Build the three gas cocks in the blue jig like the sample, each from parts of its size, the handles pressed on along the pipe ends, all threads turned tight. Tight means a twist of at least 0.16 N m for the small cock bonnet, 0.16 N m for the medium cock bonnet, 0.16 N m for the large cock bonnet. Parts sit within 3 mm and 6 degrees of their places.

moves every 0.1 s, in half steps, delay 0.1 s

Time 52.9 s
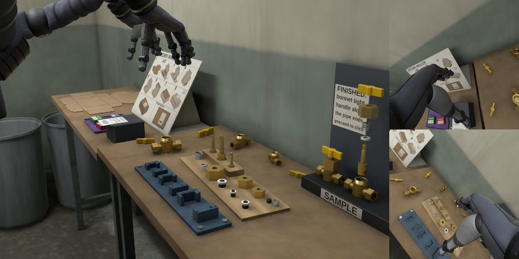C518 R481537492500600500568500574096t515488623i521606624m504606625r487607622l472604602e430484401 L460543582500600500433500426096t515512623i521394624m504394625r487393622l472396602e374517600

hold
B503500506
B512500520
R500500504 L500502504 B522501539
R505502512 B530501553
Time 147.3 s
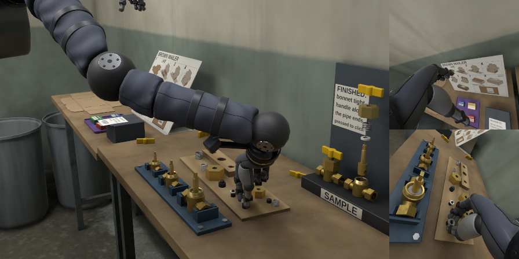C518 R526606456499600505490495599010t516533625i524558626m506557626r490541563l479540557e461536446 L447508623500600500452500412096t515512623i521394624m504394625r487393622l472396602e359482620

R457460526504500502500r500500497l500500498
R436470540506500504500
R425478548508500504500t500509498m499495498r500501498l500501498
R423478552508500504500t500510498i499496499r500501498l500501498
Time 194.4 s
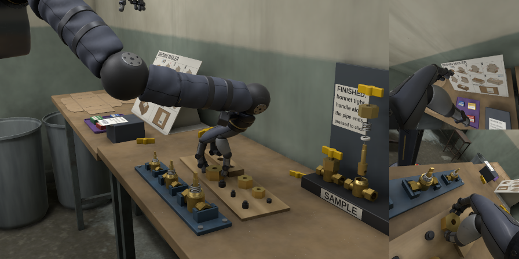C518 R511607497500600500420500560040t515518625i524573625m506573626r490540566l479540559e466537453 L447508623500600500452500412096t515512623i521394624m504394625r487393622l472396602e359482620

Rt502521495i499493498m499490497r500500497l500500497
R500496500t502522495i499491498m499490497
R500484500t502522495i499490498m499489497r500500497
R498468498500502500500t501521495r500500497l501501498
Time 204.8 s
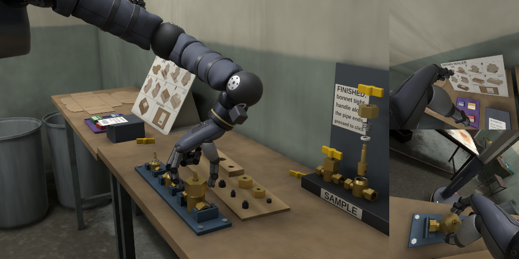C518 R499595453500600500400500503051t515514625i524579625m506579625r490541565l479540558e484527519 L447508623500600500452500412096t515512623i521394624m504394625r487393622l472396602e359482620

R500502500500394500500e436534582
R500502500500394500500
R502502502500394500500
R500502502498394500500
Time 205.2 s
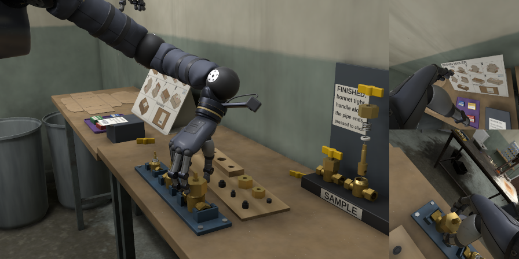C518 R499595453500600501428501430051t515514625i524579625m506579625r490541566l478540559e470535536 L447508623500600500452500412096t515512623i521394624m504394625r487393622l472396602e359482620

R498500500498394498500
R498500500500394498500
R498500498500394500500e416562495
R500500498500398500500
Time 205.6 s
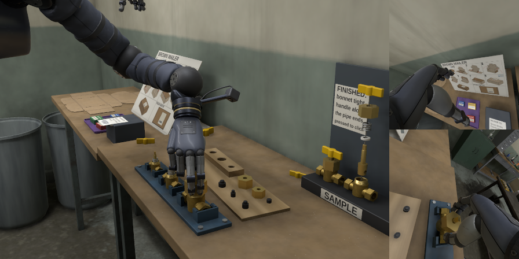C518 R499596454500600501510501401051t515514625i524579625m506579625r490541566l478540559e453543544 L447508623500600500452500412096t515512623i521394624m504394625r487393622l472396602e359482620

R500500498500402500500e444554463
R500500500500402498500e461546454
R500500500502398498500e468550434
R500500500502394500500e463560404
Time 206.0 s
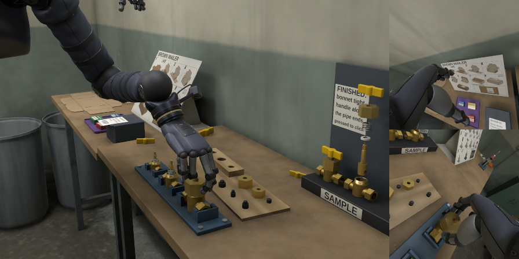C518 R499596454499600500575500434051t515514625i524579625m506579625r490541566l478540559e440556537 L447508623500600500452500412096t515512623i521394624m504394625r487393622l472396602e359482620

R502500498502394498500
R500500498502392500500e465548370
R498500498502392500500
R500500498502392500500
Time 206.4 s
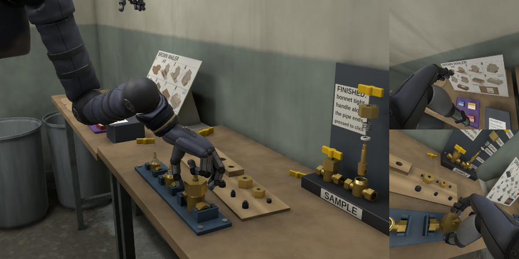C518 R499595454500600499600500509051t515514625i524579625m506579625r490541566l478540559e432568513 L447508623500600500452500412096t515512623i521394624m504394625r487393622l472396602e359482620

R500500500502392500500
R500498500502392502500
R502498498502394502500e498478358
R502498498502394502500e487460338
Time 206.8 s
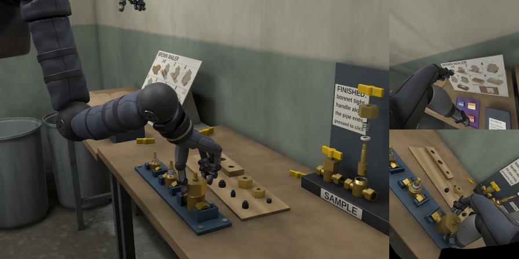C518 R500595454501600498562501578051t515514625i524579625m506579625r490541566l478540559e430569485 L447508623500600500452500412096t515512623i521394624m504394625r487393622l472396602e359482620

R498500498502392502500t500501500e493436334
R496500498502416502500e505438378
R496500498502460502500
hold
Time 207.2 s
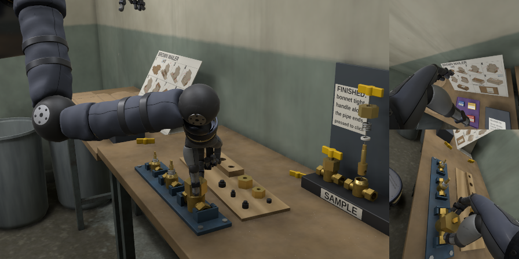C518 R499596453501600499500501600050t515514625i524579625m506579625r490541566l478540559e430558454 L447507623500600500452500412096t515512623i521394624m504394625r487393622l472396602e359482620

hold
hold
Rt500505500i500495500m500495500
hold
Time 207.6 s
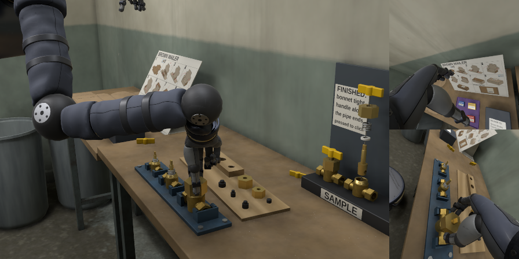C518 R499596454500600500499500600050t515514625i524579625m506579625r490541566l478540559e430557452 L447508623500600500452500412096t515512623i521394624m504394625r487393622l472396602e359482620

Rt500505500i500495500m500495500
Rt500505500i500496500m500495500
Rt500505500i500496500m500495500
Rt500501500i501500500m500499500
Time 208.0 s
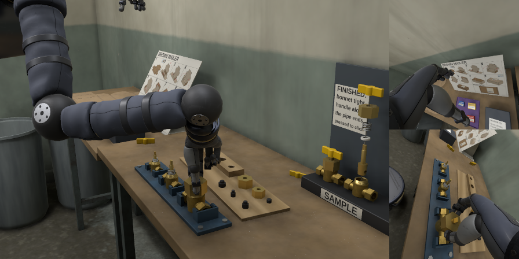C518 R499596454500600500499500600040t515519625i524574625m506574625r490541566l478540559e430557452 L447508623500600500452500412096t515512623i521394624m504394625r487393622l472396602e359482620

Rt501509498i500497499m500497498r500500499l500500499
Rt501518496i499493499m500493498r500500497l500500497
Rt502523494i498490498m500490497l501500497
Rt502521495m500490497r500500497
R500500500500524500500t502522495i499488498m500488497r500500497l501501498e480504501
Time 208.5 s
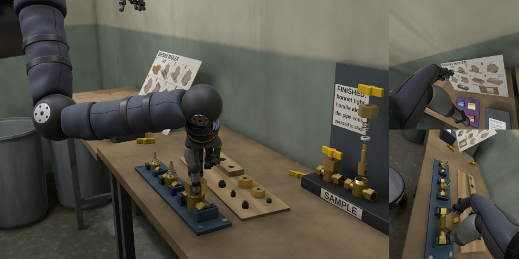C518 R499596453500600500499500600037t515521624i524573625m506573625r490541564l478540558e430557452 L447508623500600500452500412096t515512623i521394624m504394625r487393622l472396602e359482620

R500500502500568500500l500500498
R498498500500600500500r500500497l500500498
R498500500500608500500t502522494r500500497l500500498
R498500500500608500500e447542593
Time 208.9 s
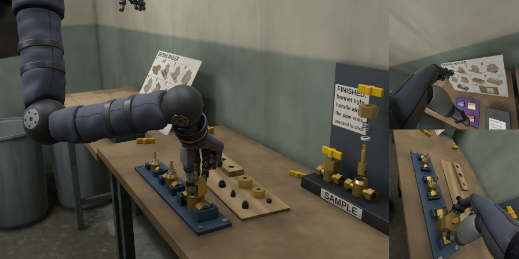C518 R499596454500600500542500591037t515521625i524572625m507572626r490541560l479540555e422562458 L447508623500600500452500412096t515512623i521394624m504394625r487393622l472396602e359482620

R498500500500610500500m499489496r500501497l500501498
R500500500500608500500e472530616
R500498500498600498500e510524644
R500498500498596498500r499501499l500501499e554510677
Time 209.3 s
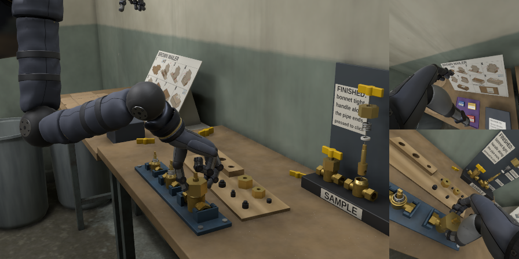C518 R499596453500600501595500532036t514521624i524572625m506572625r490541557l478541552e412570479 L447508623500600500452500412096t515512623i521394624m504394625r487393622l472396602e359482620

R502498500498592500500e587486689
R502498500500588502500e606456684
R500500500500588502500e609430664
R498500500498588502500e594420633
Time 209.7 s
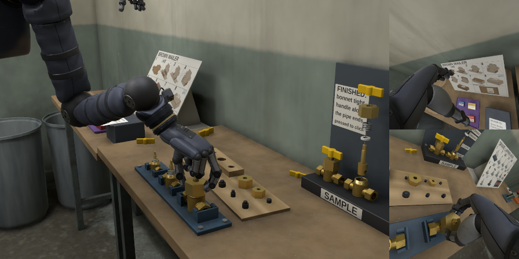C518 R500596453501600501596499472037t514520624i524572625m506572625r490542556l478542551e428567518 L447508623500600500452500412096t515512623i521394624m504394625r487393622l472396602e359482620

R498500502498590502500
R498500500500596502500
R500500500500600502500
R500500502498596504500e596394539
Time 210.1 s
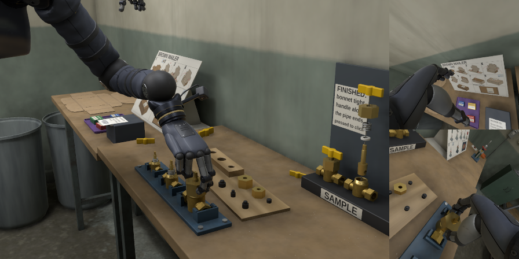C518 R499596453501600501549500413036t515521624i524572625m506572625r490542556l478542551e447549543 L447508623500600500452500412096t515512623i521394624m504394625r487393622l472396602e359482620

R500500502500588504500e577422510
R500500502500590502500e559454487
R500500500500596500500
R500500500500600500500
